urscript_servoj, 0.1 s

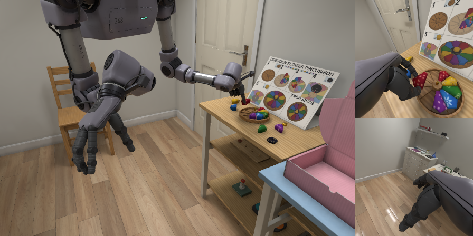R joints -11 -8 130 -51 -93 81, 340 -371 255, 34 -12 -93, -6 -99 11, 96, tips 15 -12 123, 26 105 124, 5 106 125, -16 106 122, -40 102 103. L joints -9 15 98 -26 -94 133, 352 487 101, 35 20 -91, 56 -83 4, 15, tips 14 -25 124, 22 -65 125, 5 -45 63, -12 -43 56, -28 -40 51. Torso joints 741. Base. Camera 706 -634 566, -51 73 -45, 83 56 -1
servoj([-0.1907, -0.1409, 2.2640, -0.8852, -1.6269, 1.4167]) # right
rq_move(0) # right
set_thumb([0.015, -0.012, 0.123]) # right
set_index([0.026, 0.105, 0.124]) # right
set_middle([0.005, 0.106, 0.125]) # right
set_ring([-0.016, 0.106, 0.122]) # right
set_little([-0.040, 0.102, 0.103]) # right
servoj([-0.1515, 0.2582, 1.7114, -0.4584, -1.6372, 2.3295]) # left
rq_move(216) # left
set_thumb([0.014, -0.025, 0.124]) # left
set_index([0.022, -0.065, 0.125]) # left
set_middle([0.005, -0.045, 0.063]) # left
set_ring([-0.012, -0.043, 0.056]) # left
set_little([-0.028, -0.040, 0.051]) # left
set_torso([0.741])
set_base([0.000, 0.000, 0.0000])

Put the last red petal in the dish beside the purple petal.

servoj([-0.1910, -0.1403, 2.2651, -0.8826, -1.6284, 1.4162]) # right
servoj([-0.0872, 0.2065, 1.6106, -0.4606, -1.5872, 2.3444]) # left
rq_move(255) # left
set_thumb([0.017, -0.036, 0.121]) # left
set_index([0.021, -0.054, 0.122]) # left
set_ring([-0.012, -0.042, 0.056]) # left
set_base([0.000, 0.000, -0.0004])
